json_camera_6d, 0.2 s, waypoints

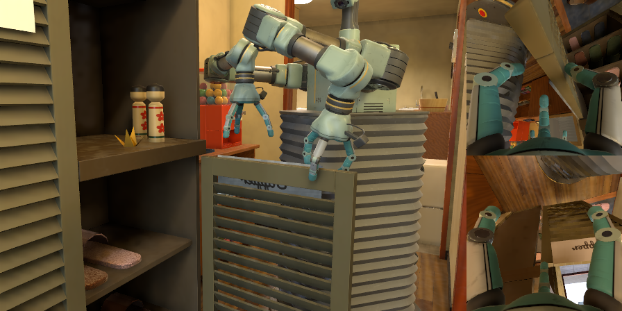R 35 -73 1187, 0 99 15, 28 14 -95, 142, tips 0 -82 147, 71 41 147, -71 41 147. L 208 32 911, -16 89 43, -53 28 -80, 74, tips 0 45 146, 39 -22 146, -38 -22 147. Camera 993, 0 -99 -14
{"right": {"position": [0.035, -0.073, 1.187], "rotation": [0.959, -0.044, 0.280, 0.283, 0.140, -0.949], "gripper": 0.142, "thumb": [0.000, -0.082, 0.147], "index": [0.071, 0.041, 0.147], "middle": [-0.071, 0.041, 0.147]}, "left": {"position": [0.208, 0.032, 0.911], "rotation": [0.830, 0.358, -0.427, -0.533, 0.285, -0.797], "gripper": 0.074, "thumb": [0.000, 0.045, 0.146], "index": [0.039, -0.022, 0.146], "middle": [-0.038, -0.022, 0.147]}}

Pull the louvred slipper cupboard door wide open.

{"right": {"position": [0.035, -0.073, 1.187], "rotation": [0.959, -0.042, 0.280, 0.283, 0.139, -0.949], "gripper": 0.142, "thumb": [0.000, -0.082, 0.147], "index": [0.071, 0.041, 0.147], "middle": [-0.071, 0.041, 0.147]}, "left": {"position": [0.216, 0.030, 0.924], "rotation": [0.850, 0.356, -0.387, -0.496, 0.296, -0.816], "gripper": 0.074, "thumb": [0.000, 0.044, 0.146], "index": [0.038, -0.022, 0.146], "middle": [-0.039, -0.023, 0.146]}}
